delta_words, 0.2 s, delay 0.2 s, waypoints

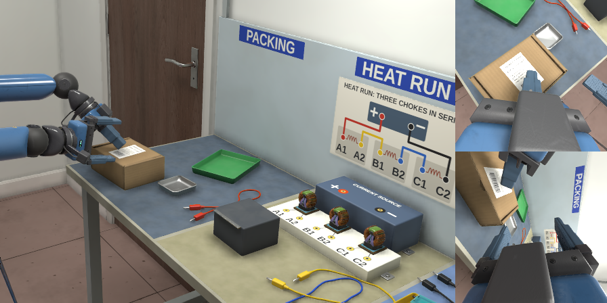R -282 559 1430, 73 20 65, 15 -98 14, 94. L -284 614 1550, 70 71 -10, -14 0 -99, 0. Base. Camera 719, 2 37 93, 100 -5 0

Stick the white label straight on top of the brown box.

R left 1 down 1 cw 1 L left 4 down 17 near 4 tipaway 0 open 4 B500499500
